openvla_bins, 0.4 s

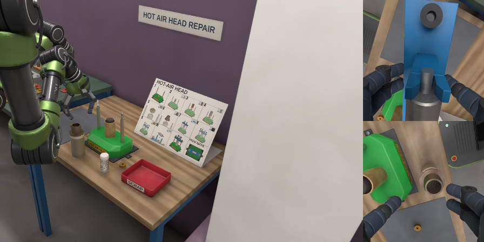R -401 -33 1080, -11 88 46, -76 23 -60, 61, tips 0 -39 145, 12 39 147, -12 39 147. L -520 -186 1241, -11 88 46, 29 -42 86, 47, tips 0 32 145, 12 -32 147, -12 -32 146. Base. Camera 706, 10 -88 -46

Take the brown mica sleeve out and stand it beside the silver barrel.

180 115 161 124 150 140 123 128 126 128 128 128 128 128 128 128 128 128 128 128 128 128 65 128 128 128 128 128 128 128 128 128 128 128 128
